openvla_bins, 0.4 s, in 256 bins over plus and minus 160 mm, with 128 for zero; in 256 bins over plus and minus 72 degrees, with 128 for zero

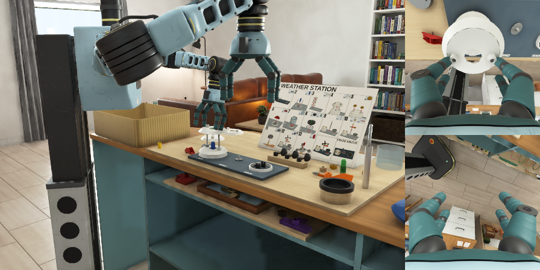R 104 -90 809, 1 97 24, 90 9 -43, 91, tips 18 -53 131, 19 53 131, -19 54 131, -19 -54 131. L 25 -39 1369, -16 98 7, 69 16 -71, 71, tips 19 45 131, 19 -43 131, -19 -53 131, -19 53 131. Base. Camera 1292, -2 -97 -23

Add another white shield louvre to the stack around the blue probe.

128 128 128 128 128 128 207 128 128 128 128 128 128 128 128 128 128 128 128 127 136 130 128 128 127 128 128 128 128 128 128 128 128 128 128 128 128 128 128 128 128
